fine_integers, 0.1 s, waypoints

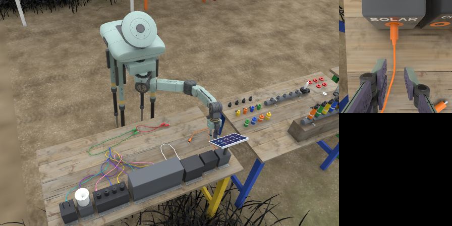R 835 277 933, 22 0 -98, -1 -100 0, 26. Base. Camera 1795 -621 2399, -62 35 -71, 42 90 7
83487,27700,93315,-31226,226,-3436,2580,0,0,0

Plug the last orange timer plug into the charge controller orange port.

81357,25943,92898,-31186,2625,-3432,2579,35,-27,-6
